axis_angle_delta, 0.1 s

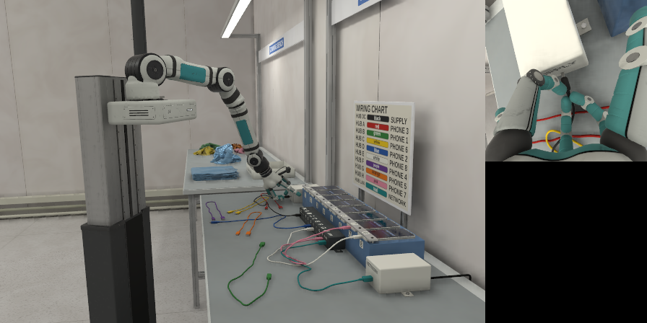R 455 571 875, 48 34 -81, -66 -47 -59, 11, tips 0 -12 133, 112 -36 129, 8 12 133, -8 12 133, -113 -36 129. Base. Camera 803 -1355 1366, -27 95 -16, 96 27 -3

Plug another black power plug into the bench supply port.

position: 0.2 0.1 0.1; rotation: 0.01 -0.66 -0.75 0.7; gripper: 0.0; thumb: 0.0 -0.1 0.1; index: 0.0 0.0 0.0; middle: -0.5 -0.5 -0.5; ring: 0.5 0.0 -0.2; little: 0.0 0.0 0.0
base: 0.0 0.0 0.0
